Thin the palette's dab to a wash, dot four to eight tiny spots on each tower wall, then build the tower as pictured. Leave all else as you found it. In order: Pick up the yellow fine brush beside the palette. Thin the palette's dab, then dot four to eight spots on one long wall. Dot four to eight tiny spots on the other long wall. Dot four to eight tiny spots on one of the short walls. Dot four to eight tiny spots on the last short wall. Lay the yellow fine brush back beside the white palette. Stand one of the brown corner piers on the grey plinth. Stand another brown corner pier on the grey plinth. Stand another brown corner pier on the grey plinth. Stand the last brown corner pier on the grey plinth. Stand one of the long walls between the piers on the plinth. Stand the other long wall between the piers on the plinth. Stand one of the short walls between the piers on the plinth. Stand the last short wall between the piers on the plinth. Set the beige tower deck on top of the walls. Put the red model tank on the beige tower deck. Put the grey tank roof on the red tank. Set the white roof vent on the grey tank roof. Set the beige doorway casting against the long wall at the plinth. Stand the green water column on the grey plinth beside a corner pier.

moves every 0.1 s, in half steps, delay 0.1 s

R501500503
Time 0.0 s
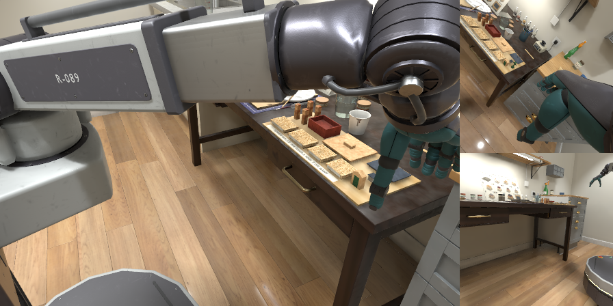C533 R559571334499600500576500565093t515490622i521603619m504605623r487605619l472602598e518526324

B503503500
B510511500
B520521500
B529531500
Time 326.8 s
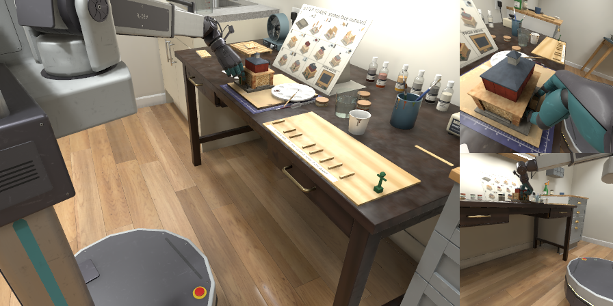C533 R511618567538591517542499409010t515526622i515568623m507534581r492530573l482531566e470568559

Rm500500499r500500499l501500500
hold
Rr500500498
hold
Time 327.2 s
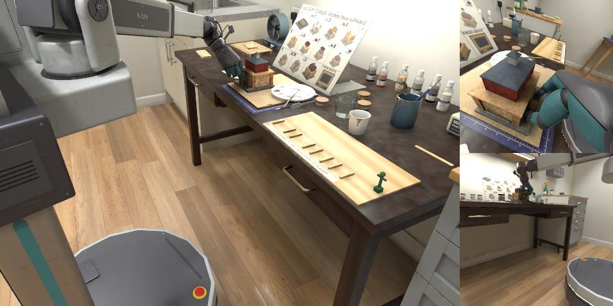C533 R511618567538591517542499409010t515526622i515568623m507534581r492530573l483531565e470568559

hold
hold
Rr499500500
hold
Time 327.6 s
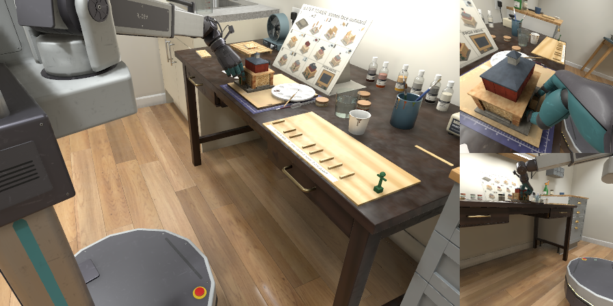C533 R511618567538591517542499409010t515526622i515568623m507534581r492530572l483531565e470568559

hold
hold
hold
hold
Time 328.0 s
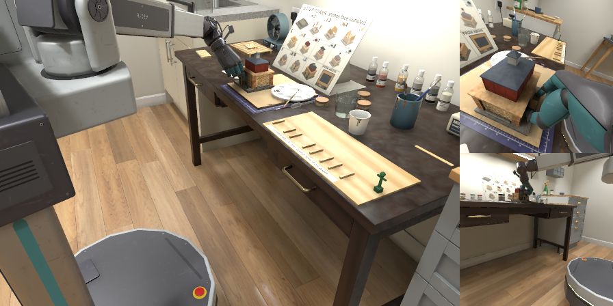C533 R511618567538591517542499409010t515526622i515568623m507534581r491530573l482531565e470568559

hold
hold
hold
hold
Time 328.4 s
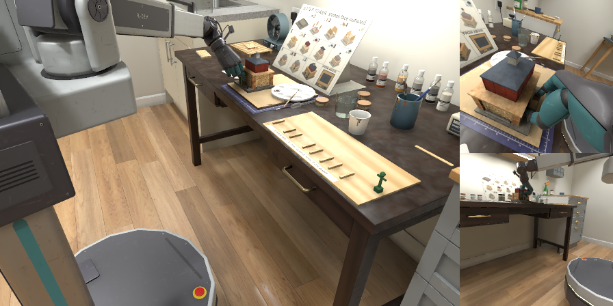C533 R511618567538591517542499409010t515526622i515568623m507534581r491530573l482531565e470568559

hold
hold
hold
hold
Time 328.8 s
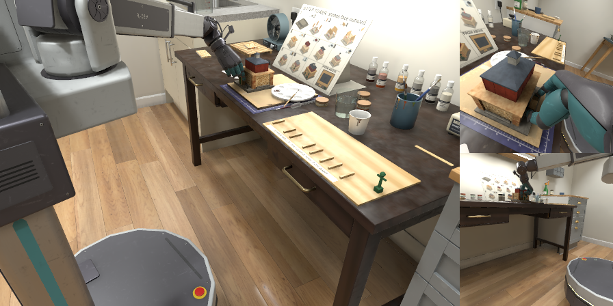C533 R511618567538591517542499409010t515526622i515568623m507534581r491530573l482531565e470568559

hold
hold
hold
hold
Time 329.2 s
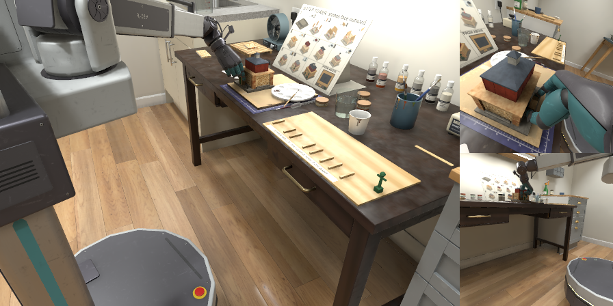C533 R511618567538591517542499409010t515526622i515568623m507534581r491530573l482531565e470568559

hold
hold
hold
Rt500503500i500498500
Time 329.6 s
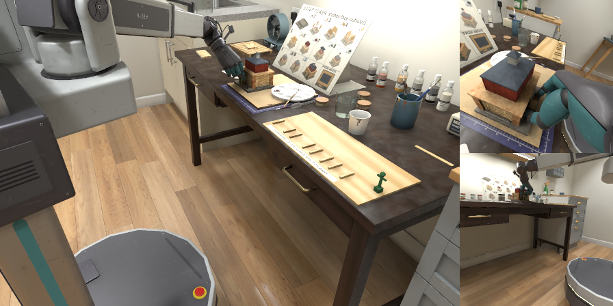C533 R511618567538591517542499409010t515526622i515568623m507534581r491530573l482531565e470568559

R502498501t500501500i500499500l500500501
Rt500499500i500501500l500500499
Rl501500500
Rt500499500i500501500l501500500
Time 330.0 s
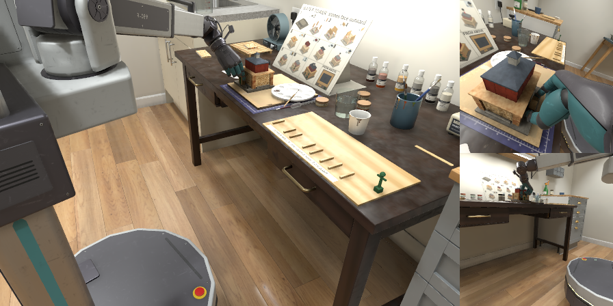C533 R511618567538591517542499409011t515525623i515568623m507534581r491530573l482531565e470568559

R503498499t500499500i500502500
R499494497t500496500i500504500
R497488497t500493500i500507500m500501502r500500502l500501502
R495484496t500495500m500501503r500501503
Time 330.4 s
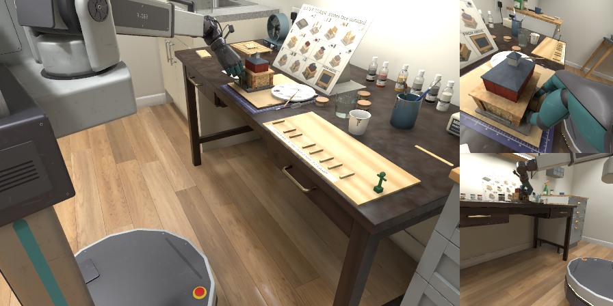C533 R511617567538591517542499409014t515524622i515571623m507534581r491530573l482531565e469567559

R495484496r500501503l500501502
R496490498m499501503r500501503l500501502
Rm499501503r500500502l500501502
Rl500501503
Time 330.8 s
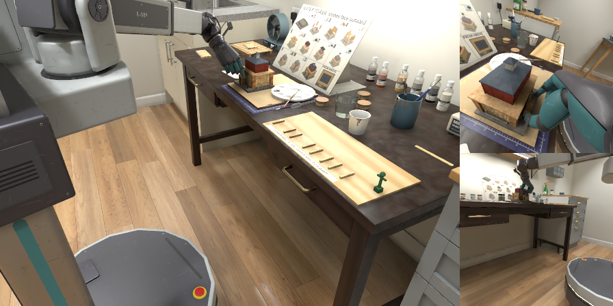C533 R509614566537591517542499409022t515519622i515576623m507536584r491531576l482532567e468565558

R503500499
Rm500500501
R504494495t500504500i500492500
R507482488t500506500
